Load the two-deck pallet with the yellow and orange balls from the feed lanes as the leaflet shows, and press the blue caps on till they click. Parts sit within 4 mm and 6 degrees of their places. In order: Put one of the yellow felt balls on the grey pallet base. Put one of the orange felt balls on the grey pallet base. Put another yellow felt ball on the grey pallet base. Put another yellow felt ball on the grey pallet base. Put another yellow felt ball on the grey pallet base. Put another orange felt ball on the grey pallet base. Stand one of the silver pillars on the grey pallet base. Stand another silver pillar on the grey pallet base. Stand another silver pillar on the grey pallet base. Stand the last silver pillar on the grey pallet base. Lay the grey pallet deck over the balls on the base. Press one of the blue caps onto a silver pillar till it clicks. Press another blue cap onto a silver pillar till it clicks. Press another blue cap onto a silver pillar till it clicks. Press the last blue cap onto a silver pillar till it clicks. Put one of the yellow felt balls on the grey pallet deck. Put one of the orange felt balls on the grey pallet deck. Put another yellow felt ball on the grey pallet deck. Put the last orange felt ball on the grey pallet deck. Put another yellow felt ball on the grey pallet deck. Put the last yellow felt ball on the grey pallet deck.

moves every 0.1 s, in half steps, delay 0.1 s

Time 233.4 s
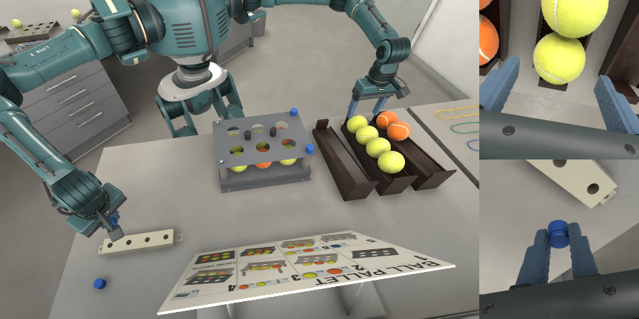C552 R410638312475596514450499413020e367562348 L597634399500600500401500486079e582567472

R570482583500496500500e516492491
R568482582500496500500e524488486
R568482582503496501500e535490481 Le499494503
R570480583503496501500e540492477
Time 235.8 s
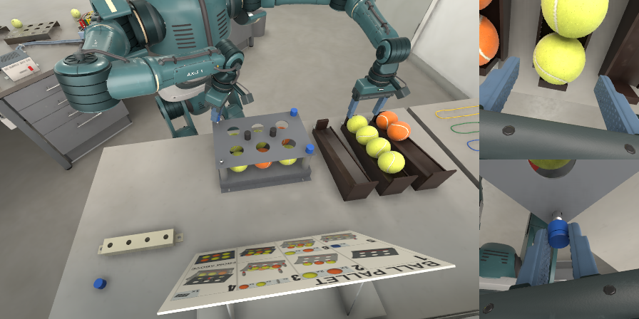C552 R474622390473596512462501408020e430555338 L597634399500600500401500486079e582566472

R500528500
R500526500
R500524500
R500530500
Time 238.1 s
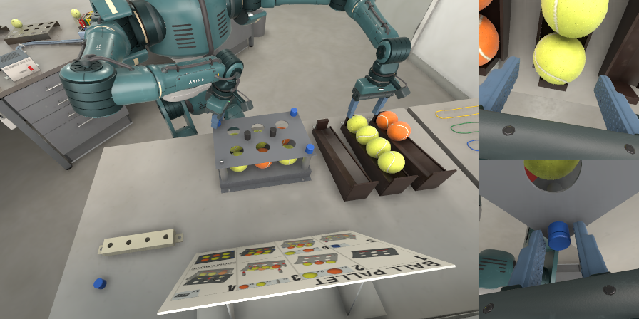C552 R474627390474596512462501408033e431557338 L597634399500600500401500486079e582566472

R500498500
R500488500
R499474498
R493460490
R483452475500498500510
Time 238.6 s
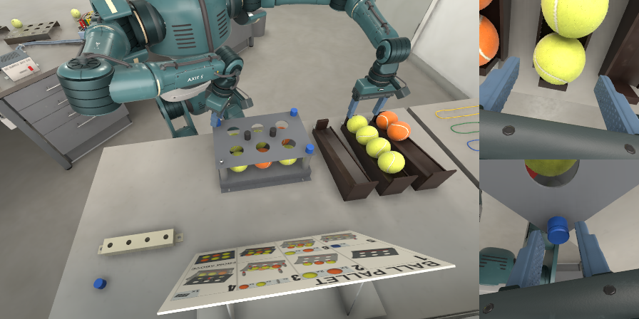C552 R474624390474596512462501408033e430556338 L597634399500600500401500486079e582566472

R468460447
R455474424499496498500
R445488414499494498500e405490495
R443496410499492498500
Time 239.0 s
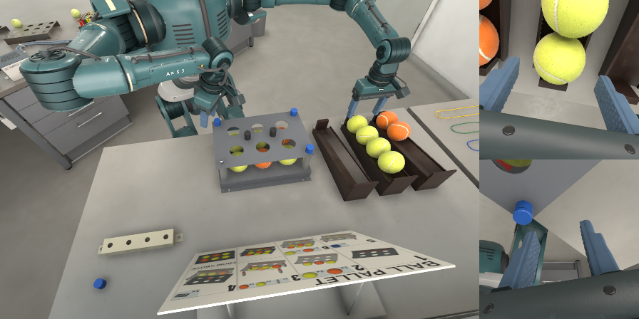C552 R468616379474596511464501407043e416552336 L597634399500600500401500486079e582566472

R445498409499492498500
R446500411498492497500
R446500411496492498500
R445500409497492499500
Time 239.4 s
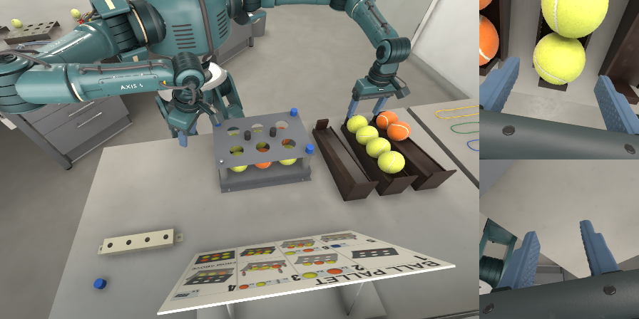C552 R456615359476597509469501405043e395553338 L597634399500600500401500486079e582566472

R446500408499492498500
R445502409498492497500e440502522
R446502411498492497500
R446500411499492498500
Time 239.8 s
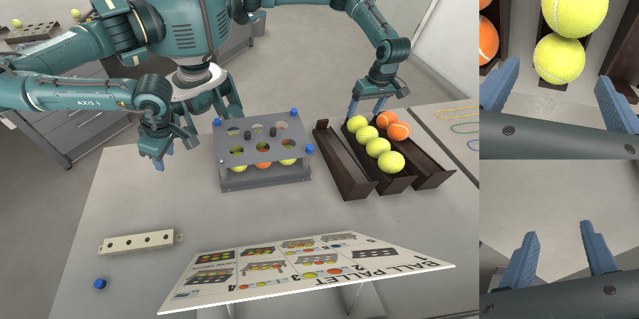C552 R443616339478597506475501403043e380555342 L597634399500600500401500486079e582566472

R446500411499492498500
R448500410498492497500
R448500410498492497500
R446500411498492497500
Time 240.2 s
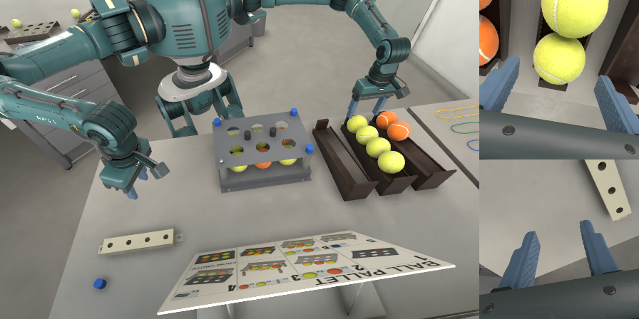C552 R431616319480598505481501402043e373557345 L597634399500600500401500486079e582566472

R446500411499494498500
R448502410499492498500e507498495
R449506409498492497500e509494496
R449514411498492497500
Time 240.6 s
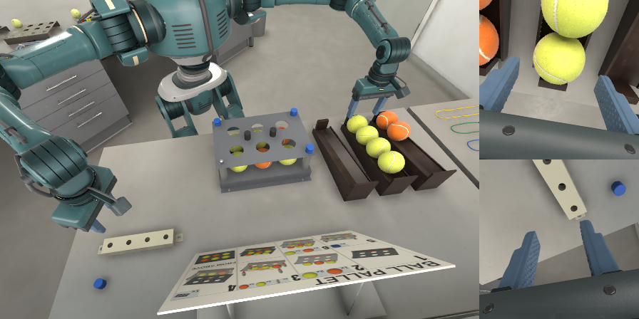C552 R419616299482598503486501401043e371557346 L597634399500600500401500486079e582566472

R453534418498492497500
R461558430498492497500
R470580446499492498500
R481592462499492498500
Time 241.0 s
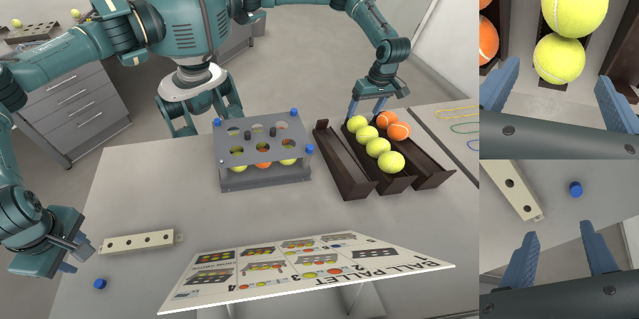C552 R408623281485599502492501400043e376559343 L597634399500600500401500486079e582566472

R492588478
R498574489497498499500
R504552495
R503532498
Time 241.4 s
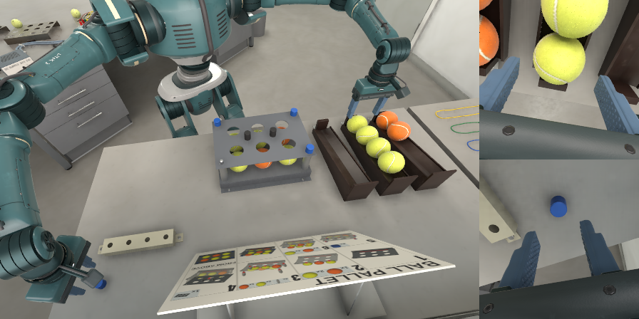C552 R405642276485599501496501400043e382567341 L597634399500600500401500486079e582566472

R503514501
hold
R500500500
hold
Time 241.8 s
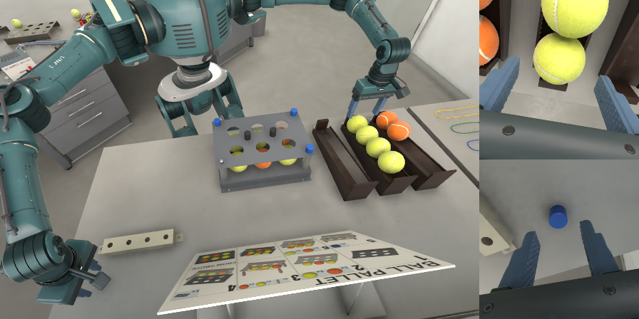C552 R405646276485599501496500400043e383569341 L597634399500600500401500486079e582566472

R500502500
R500510500
R500520500e508504497
R500534500e511510498
R497542499499500498500e513516494
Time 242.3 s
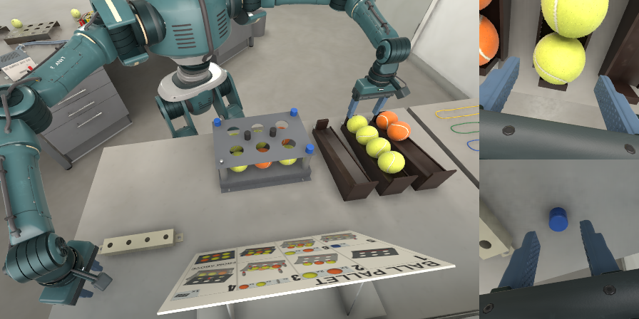C552 R405648276486599501496500400043e384569340 L597634399500600500401500486079e582566472

R500536500
R500522500
R500510500
hold
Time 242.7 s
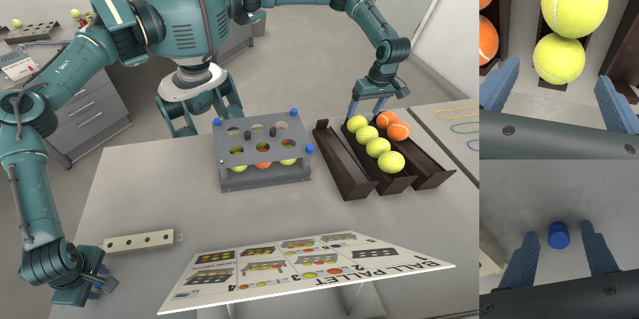C552 R405656275486599500496500400043e386572340 L597634399500600500401500486079e582566472

hold
R500500500500500500460
R500500500500500500460
R500500500500500500460
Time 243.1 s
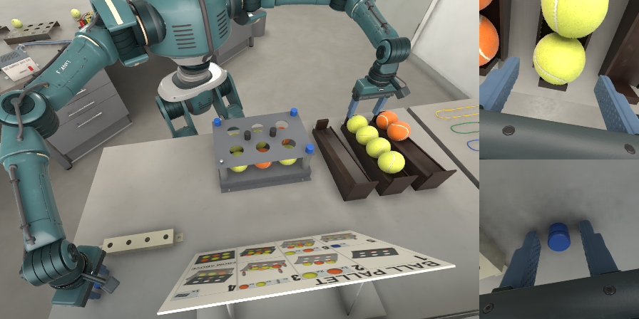C552 R405656275486599500496500400037e386572340 L597634399500600500401500486079e582566472

R500500500500500500467
hold
hold
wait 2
R500486500
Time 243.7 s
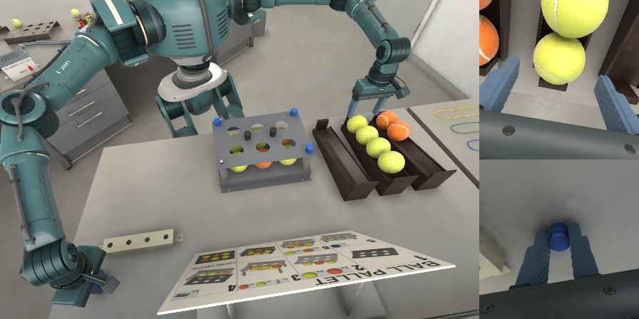C552 R405656275486599500496500400021e386572340 L597634399500600500401500486079e582566472

R502470503
R512450514
R527434525
R544438543
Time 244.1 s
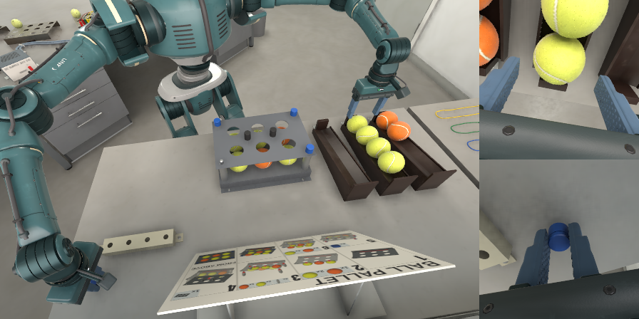C552 R406650277486599500496499400021e383569341 L597634399500600500401500486079e582566472

R560450558
R568464567
R573474571e497482502 Le500502500
R574478573e508480497
